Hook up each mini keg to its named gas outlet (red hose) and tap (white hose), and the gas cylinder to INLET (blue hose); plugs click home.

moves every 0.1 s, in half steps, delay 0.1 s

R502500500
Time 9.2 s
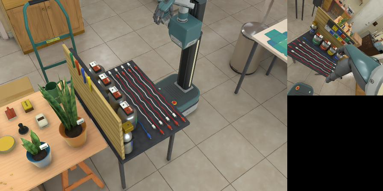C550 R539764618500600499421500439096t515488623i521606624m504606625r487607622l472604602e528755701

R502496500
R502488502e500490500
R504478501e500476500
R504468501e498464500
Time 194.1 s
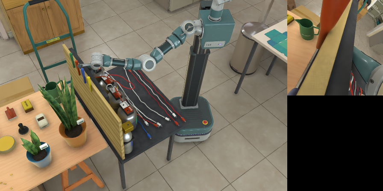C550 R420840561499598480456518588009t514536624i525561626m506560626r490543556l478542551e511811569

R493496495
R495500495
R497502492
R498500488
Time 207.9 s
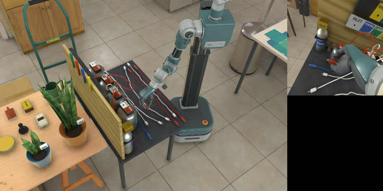C550 R508859523502594467405491469011t515534624i524559625m507561625r490543556l478542551e554862612

R436416542484534502500
R431424549484534502500
R428430556484534502500
R424438560486536502500
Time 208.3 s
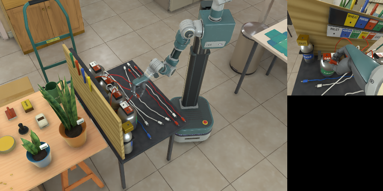C550 R492840532491589455401489497011t515534624i524559625m507561625r490543556l478542551e548860604

R421444563486536502500
R421454567488536502500e468486491
R420462571488536502500e467484495
R420470575490536500500e467484497
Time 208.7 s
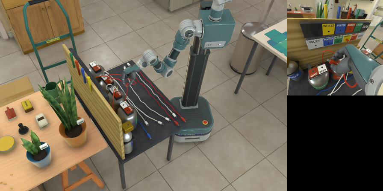C550 R477830543480585451403489521011t515534624i524559625m507561625r490543556l478542551e543858601

R418476575492536499500e465484495
R419484577495536497500
R419492579499536492500
R419500579500534488500
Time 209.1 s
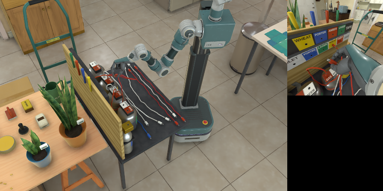C550 R456825561468582453413493548011t515534624i524559625m507561625r490543556l478542551e534853600

R421506577500534484500
R424516572501532480500e449464498
R425524566502530475500e447460500
R428538556502528473500e449458500
